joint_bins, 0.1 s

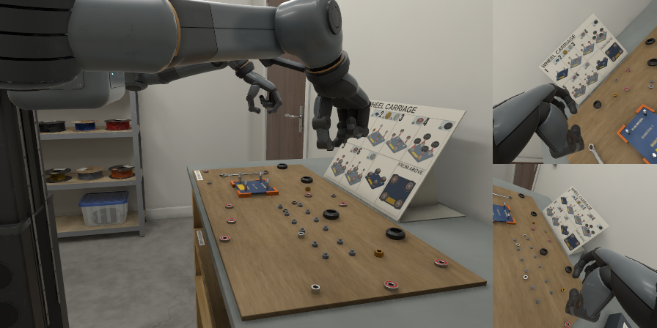R joints 8 76 -13 129 68 -58 13, 512 -258 1121, 1 1 -100, 84 54 1, 9, tips 17 28 108, 26 64 109, 6 44 75, -13 40 66. L joints 5 69 -8 129 52 -69 32, 524 307 1126, 0 0 -100, -98 17 0, 10, tips 17 -28 108, 26 -65 109, 6 -44 75, -13 -40 67. Torso joints 809. Base. Camera 243 -835 1243, 19 95 -23, 98 -19 0

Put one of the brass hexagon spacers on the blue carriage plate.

114 126 128 127 115 136 133 26 128 128 128 128 128 128 128 128 128 128 128 128 137 123 116 120 130 134 114 27 128 128 128 128 128 128 128 128 128 128 128 128 128 128 128 128
